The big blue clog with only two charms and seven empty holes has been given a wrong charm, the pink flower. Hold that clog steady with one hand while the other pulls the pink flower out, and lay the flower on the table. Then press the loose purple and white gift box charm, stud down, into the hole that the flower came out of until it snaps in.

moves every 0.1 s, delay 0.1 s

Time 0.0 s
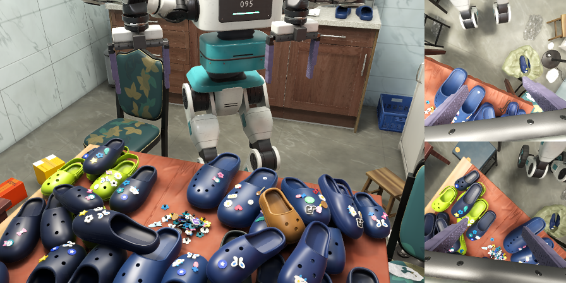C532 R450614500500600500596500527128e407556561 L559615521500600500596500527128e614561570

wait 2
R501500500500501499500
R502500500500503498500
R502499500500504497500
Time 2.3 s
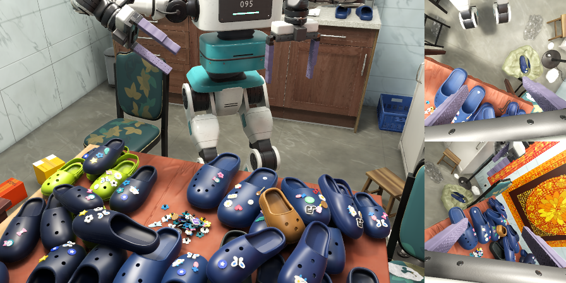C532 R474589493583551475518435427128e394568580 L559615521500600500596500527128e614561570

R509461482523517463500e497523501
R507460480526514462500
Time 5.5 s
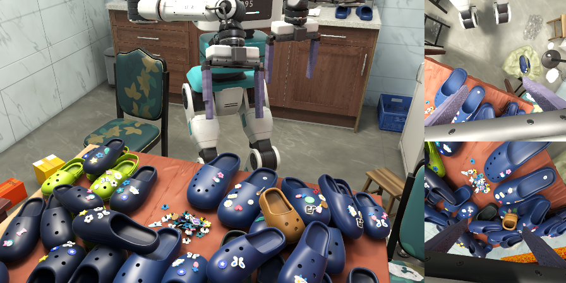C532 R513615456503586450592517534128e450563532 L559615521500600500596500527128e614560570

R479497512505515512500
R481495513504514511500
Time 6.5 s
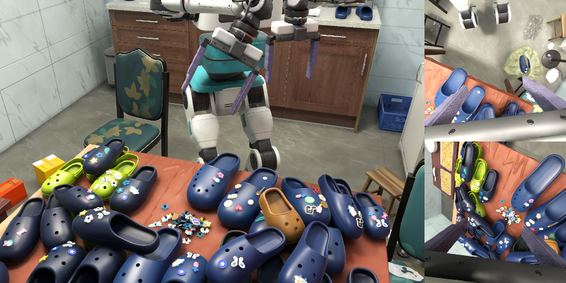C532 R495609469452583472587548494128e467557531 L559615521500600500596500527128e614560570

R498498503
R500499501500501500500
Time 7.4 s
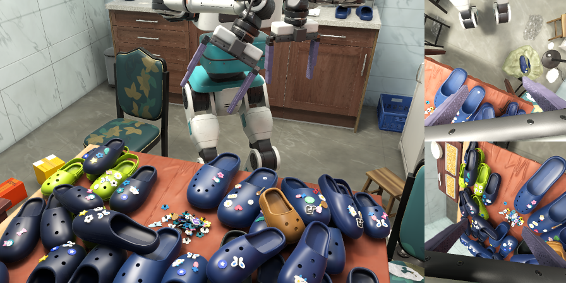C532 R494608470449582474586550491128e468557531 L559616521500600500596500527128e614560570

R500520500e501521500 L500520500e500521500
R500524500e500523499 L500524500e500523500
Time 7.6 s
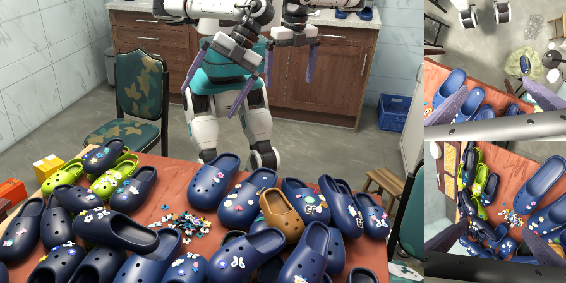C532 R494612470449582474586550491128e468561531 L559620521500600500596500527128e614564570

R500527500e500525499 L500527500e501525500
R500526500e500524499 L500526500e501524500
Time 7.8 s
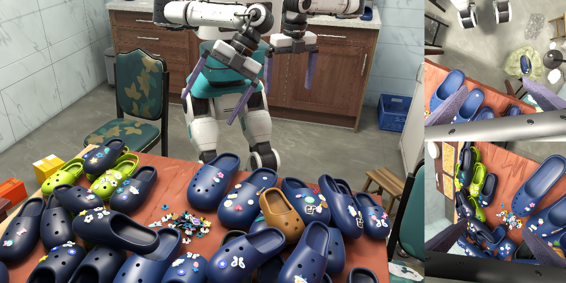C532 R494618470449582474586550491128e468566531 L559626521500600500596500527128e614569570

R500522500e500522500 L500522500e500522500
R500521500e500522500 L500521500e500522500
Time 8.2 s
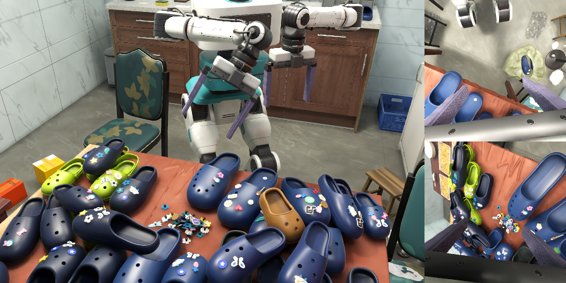C532 R494629470449582474586550491128e467577531 L559636521500600500596500527128e614580570

R500520500e501520500 L500520500e500520500
R500521500e501521500 L500520500e500521500
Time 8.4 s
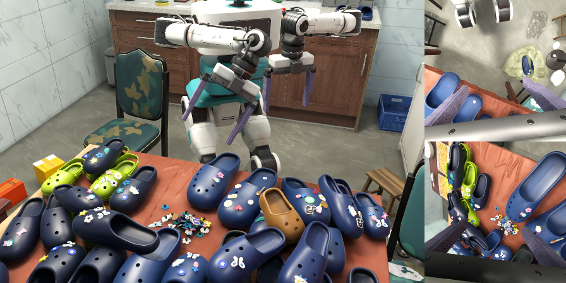C532 R494633470449582474586550491128e467581531 L559641521500600500596500527128e614584570

R500521500e500522500 L500522500e500522500
R500522500e500522500 L500523500e500522500
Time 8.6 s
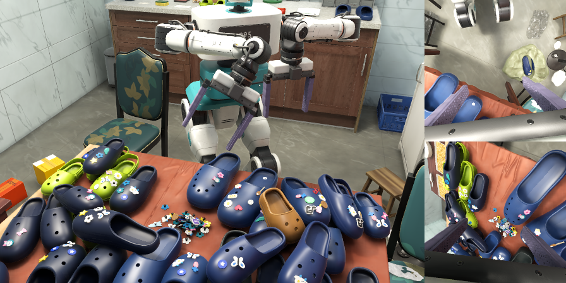C532 R494638470449582474586550491128e467586531 L559646521500600500596500527128e614589570

R500522500e500522500 L500521500e500522500
R500518500e501520500 L500517500e499520500
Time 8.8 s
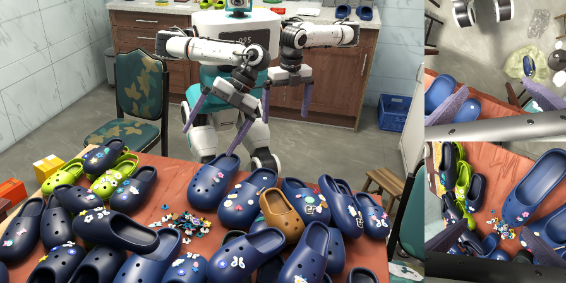C532 R494643470449582474586550491128e467591531 L559651521500600500596500527128e614594570

R500512500e501516501 L500513500e499516500
R500505500
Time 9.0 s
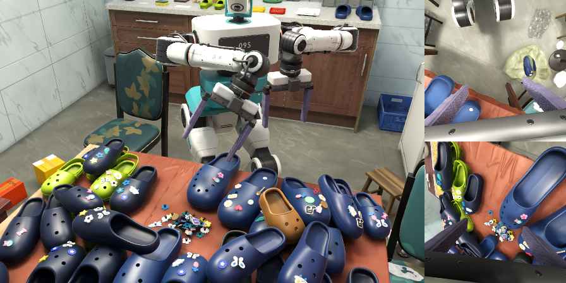C532 R494646470449582474586550491128e467595531 L559654521500600500596500527128e614598570

hold
hold
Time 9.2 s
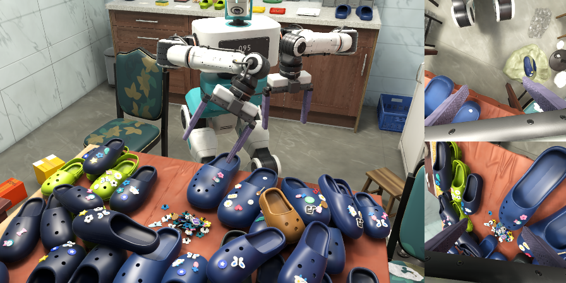C532 R494647470449582474586550491128e468597531 L559655521500600500596500527128e614600570

R500502500 L500502500
hold
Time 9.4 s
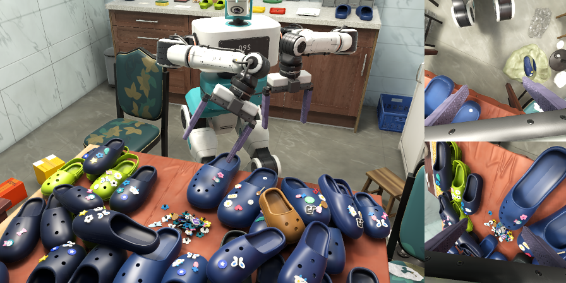C532 R494647470449582474586550491128e468597531 L559655521500600500596500527128e614600570

R500501500500500500460 L500501500500500500460
R501502500500500500460 L498501499499501500460
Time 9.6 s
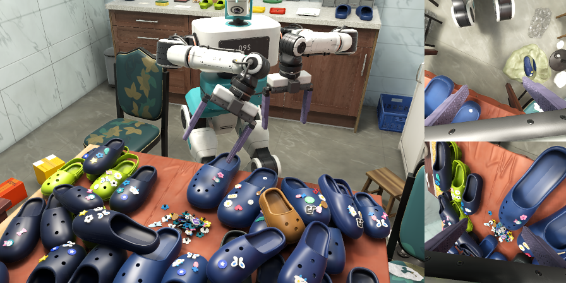C532 R494647470449582474586550491128e468597531 L559655521500600500596500527128e614600570

R503504499500500500460 L496501497496502501460
R505506499500500501460e508498501 L493501494493505501460
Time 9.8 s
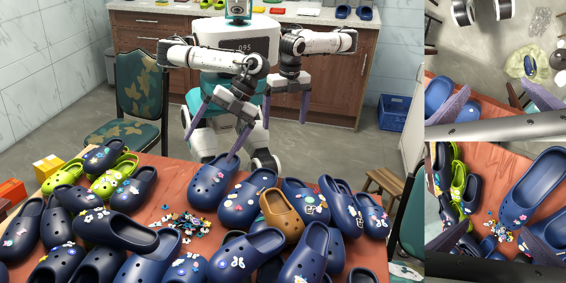C532 R495648470449582474586550491111e468597531 L558655520500600498597501526109e614600570

R506507499500500501460e509496502 L490502490489507502460
R507507498500500500460 L487503488486508502460
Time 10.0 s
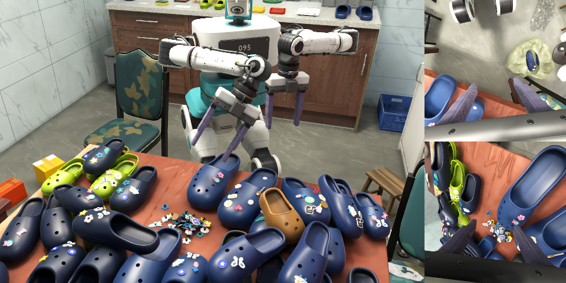C532 R496649470449582474586551491088e469597531 L557656519498600492598503522076e615601571

R507507498500500499460 L486503487485509503476
R506507498500500500460 L485503486485510503500
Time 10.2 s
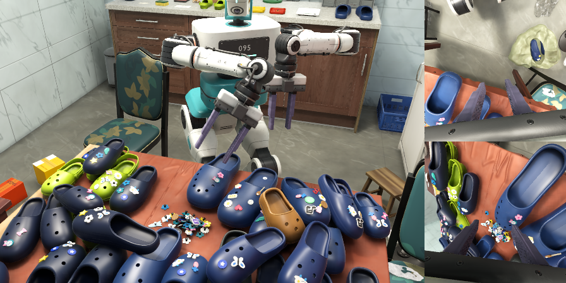C532 R497651469449582474586551491067e471597532 L553656516496598481599507515041e617601571

R507507498500500500475 L485502486485510503500
R507508499 L484502487485510503500
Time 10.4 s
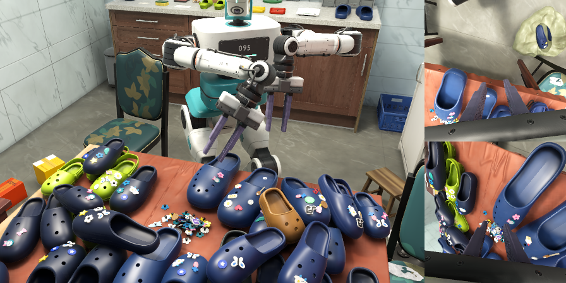C532 R499652469449582474586551491031e473598532 L550657513492595471599511506041e619602572

R506508499 L484502487485510502500
R507507498 L485502487485509502500
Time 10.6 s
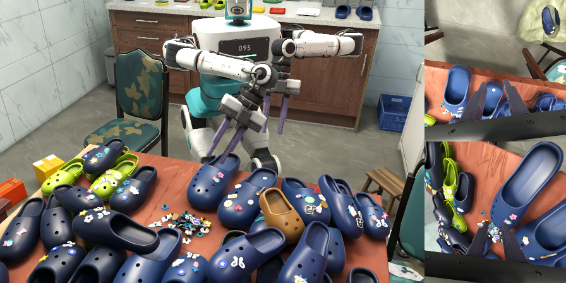C532 R500654469449582474586551491031e474599531 L546657510487591461599513497041e620604573

R507507498 L485502488485509503500
R506508499 L484502488485510503500
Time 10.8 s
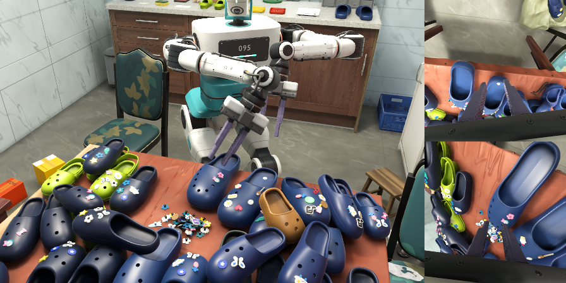C532 R502656468449582474586550491031e476600531 L543657507482586451598514489041e622605573

R506508499 L484501488485510503500
R507507498 L484500488485510503500
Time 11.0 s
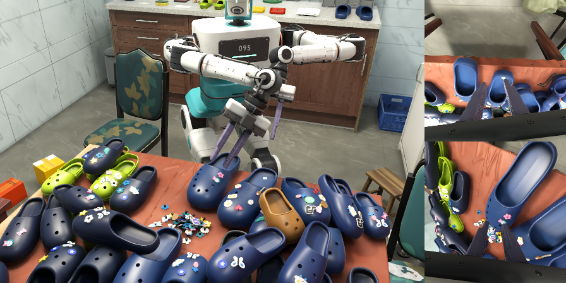C532 R503657468449582474586551491031e478601531 L539658505476579444597514479041e623608574

R507507498 L484501488485510503500
R507508498 L484501488485510503500
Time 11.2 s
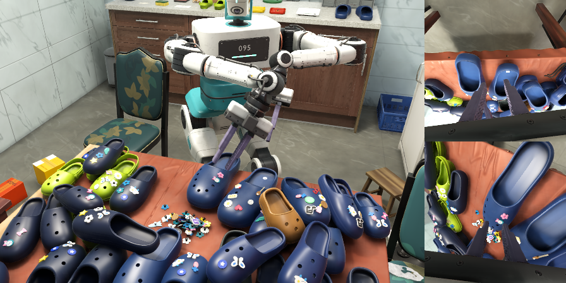C532 R505659468449582474586551491031e480602531 L536658502470572437595513470041e625611574

R506508498 L484500489485509503500
R506506499 L484500490485509502500
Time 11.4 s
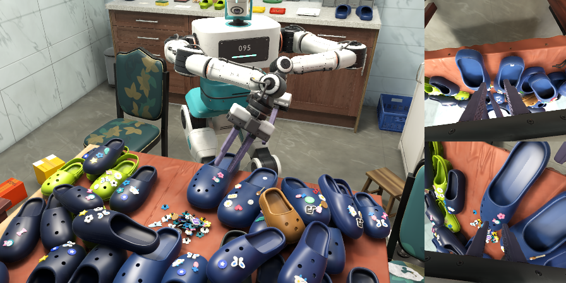C532 R506661467449582474586551491031e482604532 L532658499464563432592511462041e626614575

R505505499 L484500490485510502500
R503504499 L484501488485510503500
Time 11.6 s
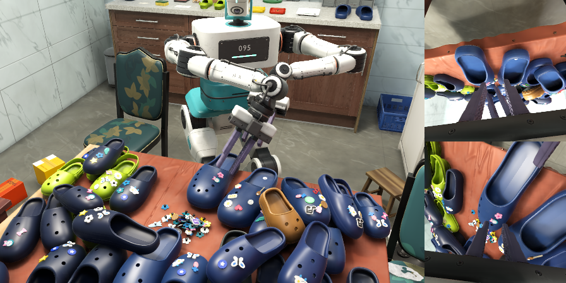C532 R507662467449582474586551491031e483605532 L529658497458555428589508454041e626618575

L483504487485509503500
L481514485487508502500
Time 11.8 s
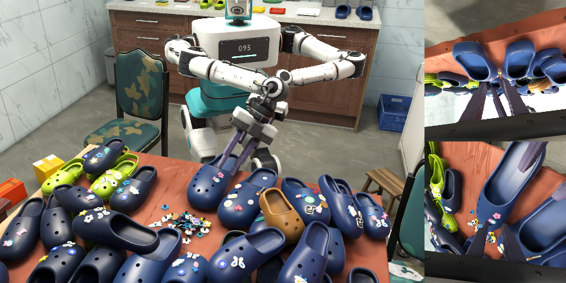C532 R508663467449582474586551491031e484605532 L525658494451546426585505447041e627623575

L481525481491506502500
L485527483
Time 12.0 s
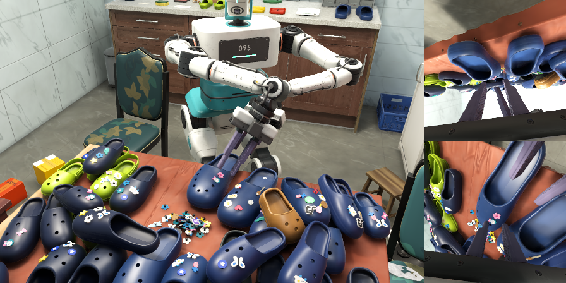C532 R508663467449582474586551491031e484605532 L521662491446538425582501442041e625630575

L491520488
L495510494499500500500
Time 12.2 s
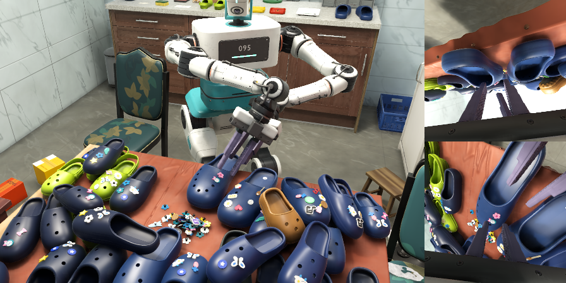C532 R508663467449582474586551491031e484605532 L518668488445536425581500441041e621636574

L498504498
hold
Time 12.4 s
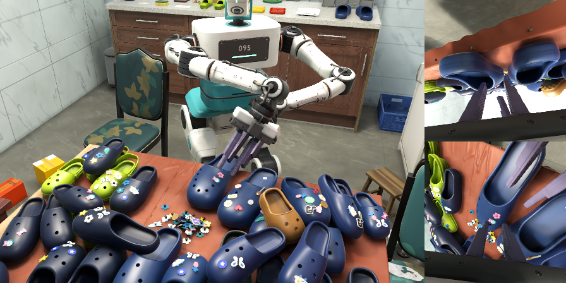C532 R508663467449582474586550491031e484605532 L517670487445536425580500441041e620638574

hold
L497503494
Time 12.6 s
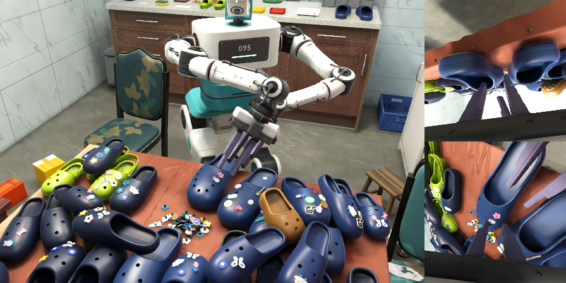C532 R508663467449582474586550491031e484605532 L517670487445536425581500441041e619638574

L493507488500499500486
L489510484
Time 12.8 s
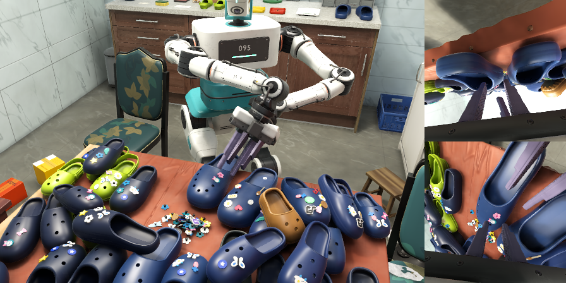C532 R508663467449582474586551491031e484605532 L516671485445536425581500441041e619639573

L487511481
L488511482e480509494
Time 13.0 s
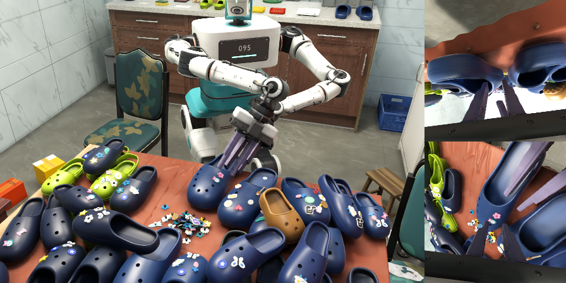C532 R508663467449582474586551491031e484605532 L513673481445536424581500441027e615640572

L490509486e483510496
L492506489e486506497
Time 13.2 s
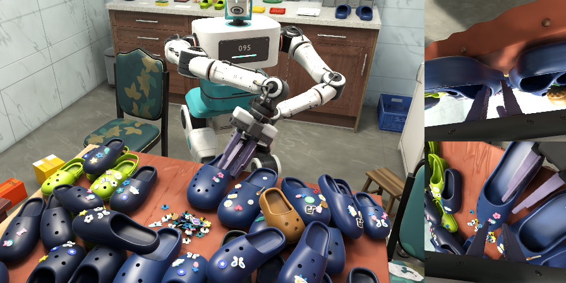C532 R508663467449582474586551491031e484605532 L510675477445536424581500441027e610641570

L493504491e489502497
L496502494e493501498
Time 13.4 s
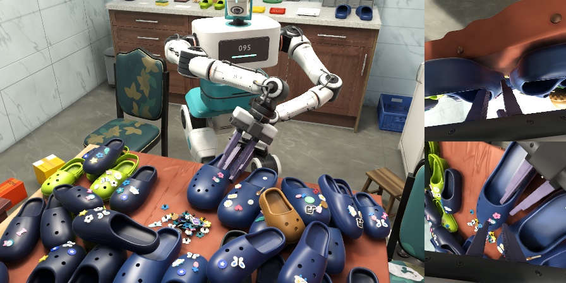C532 R508663467449582474586550491031e484605532 L509677475445536424581500441027e607643569

hold
hold
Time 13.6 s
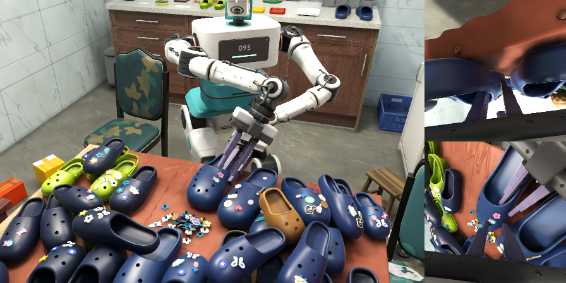C532 R508663467449582474586551491031e484605532 L508677474445536424581500441027e605643569

hold
hold
R497506502 L500500500501500500497
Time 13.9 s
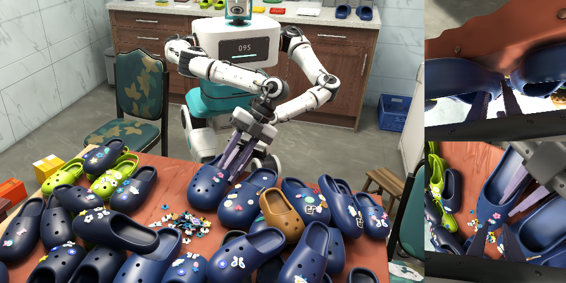C532 R508663467449582474586551491031e484605532 L508677474445536424581500441027e605643569

R494512504
R493514504 L500500500500500500500
